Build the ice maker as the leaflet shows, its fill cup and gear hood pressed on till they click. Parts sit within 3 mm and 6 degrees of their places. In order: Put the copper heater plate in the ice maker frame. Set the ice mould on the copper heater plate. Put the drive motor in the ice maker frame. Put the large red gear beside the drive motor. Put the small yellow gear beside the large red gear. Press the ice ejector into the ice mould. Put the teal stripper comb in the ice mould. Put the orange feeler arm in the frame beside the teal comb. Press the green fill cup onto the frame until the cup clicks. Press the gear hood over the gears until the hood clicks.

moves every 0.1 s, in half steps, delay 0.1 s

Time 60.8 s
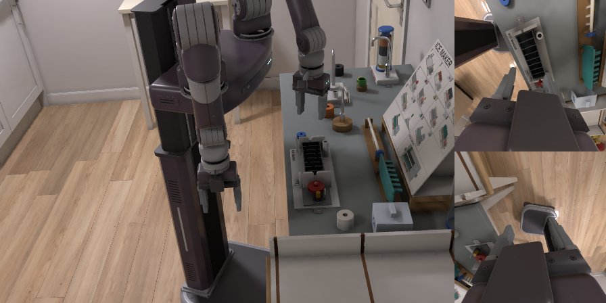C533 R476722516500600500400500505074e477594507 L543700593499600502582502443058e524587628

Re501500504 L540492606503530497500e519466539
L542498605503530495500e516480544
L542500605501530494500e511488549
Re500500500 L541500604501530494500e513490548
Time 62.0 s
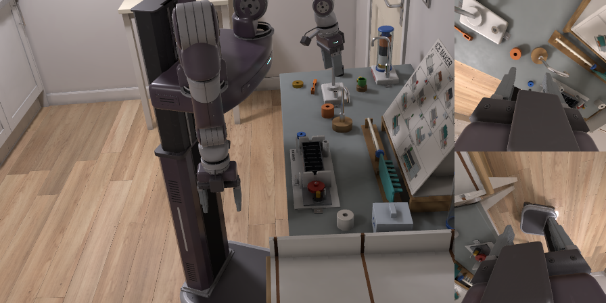C533 R476722516500600500400500505074e477594508 L570699657514599500529496404058e540576659

Re501502494 L538498590503524495500e476520550
L543498601503526493500
L538500606505528495500
L540504606505530495500
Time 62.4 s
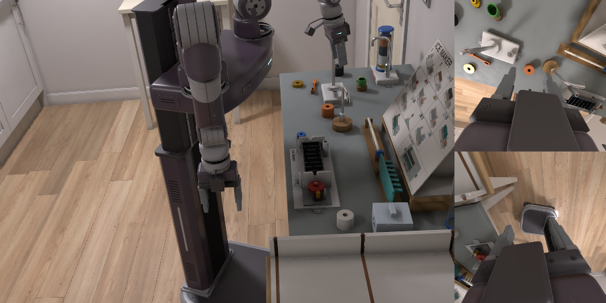C533 R476721517500600500400500505074e477594507 L579698675517599499512497401058e539579669

L544508605505530495500
L545512603503530497500
L544520599503532497500
L542530595503534495500
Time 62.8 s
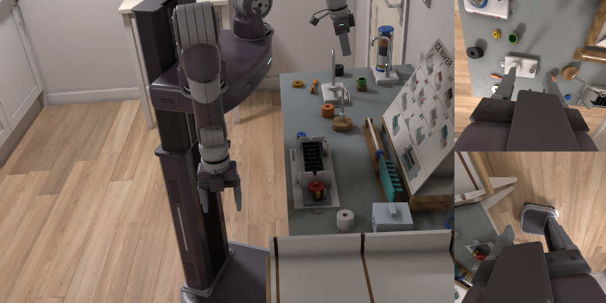C533 R476722517500600500400500505074e477594507 L588700696519598497489499401058e542586680

L540542587503534495500
L540552577503534497500
L537566567502534498500
L533578558501534496500
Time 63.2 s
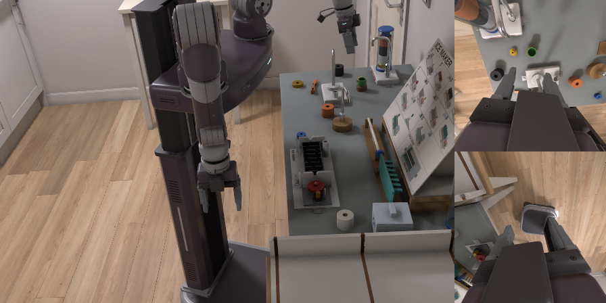C533 R476721517500600500400500505074e477594507 L597708715520598493464500407058e549599693

L531586546499532494500
L528588535497530495500
L522576524497526495500
L514564515499520494500
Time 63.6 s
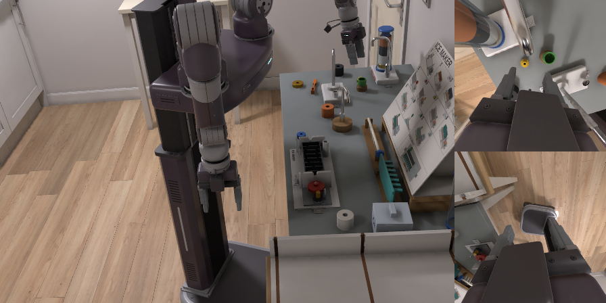C533 R476721517500600500400500505074e477594507 L604726725519597486443499418058e556620703

L508544507
L502526502502504498500
L500512500500502498500
hold
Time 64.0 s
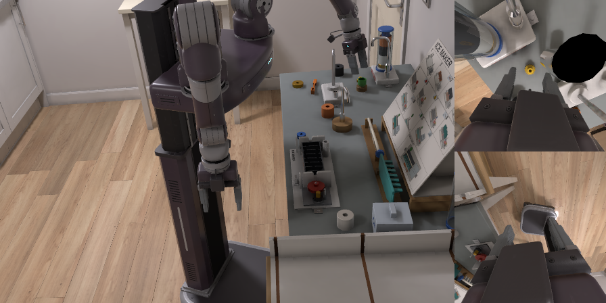C533 R476721517500600500400500505074e477594507 L606736727520597483435500424058e558631706

hold
hold
hold
L498498498
L497498497
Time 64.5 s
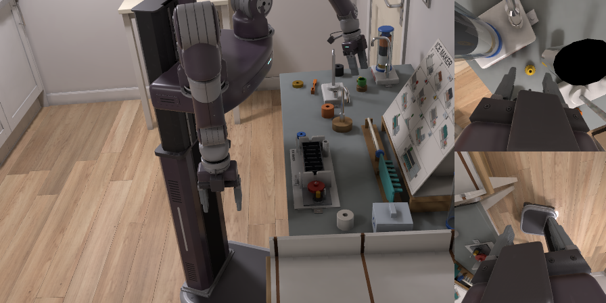C533 R476721517500600500400500505074e477594507 L606737727520596482435500424058e558632706

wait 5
L500498500
hold
hold
hold
L500506498500500500476
